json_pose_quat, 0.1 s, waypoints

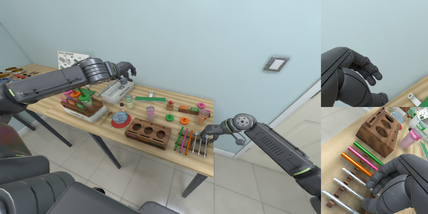R 490 -110 82, -8 1 -100, 7 100 0, 14, tips 13 26 105, 20 52 105, 5 53 105, -9 33 56, -18 33 50. L 548 320 347, 52 -1 -86, -86 -1 -52, 20, tips 12 -23 105, 20 -56 105, 5 -56 105, -8 -34 56, -18 -33 50. Base. Head 19 43. Camera 132 28 601, 69 24 -68, 33 -95 0
{"right": {"position": [0.490, -0.110, 0.082], "rotation": [0.043, -0.033, -0.999, -0.003], "gripper": 0.014, "thumb": [0.013, 0.026, 0.105], "index": [0.020, 0.052, 0.105], "middle": [0.005, 0.053, 0.105], "ring": [-0.009, 0.033, 0.056], "little": [-0.018, 0.033, 0.050]}, "left": {"position": [0.548, 0.320, 0.347], "rotation": [0.187, -0.684, 0.679, -0.193], "gripper": 0.020, "thumb": [0.012, -0.023, 0.105], "index": [0.020, -0.056, 0.105], "middle": [0.005, -0.056, 0.105], "ring": [-0.008, -0.034, 0.056], "little": [-0.018, -0.033, 0.050]}, "base": [0.000, 0.000, 0.000], "head": [0.333, 0.750]}

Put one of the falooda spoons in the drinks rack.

{"right": {"position": [0.493, -0.104, 0.070], "rotation": [0.041, -0.036, -0.999, -0.003], "index": [0.020, 0.053, 0.106], "ring": [-0.009, 0.033, 0.057], "little": [-0.018, 0.033, 0.051]}, "left": {"gripper": 0.021, "little": [-0.017, -0.032, 0.049]}, "head": [0.323, 0.746]}
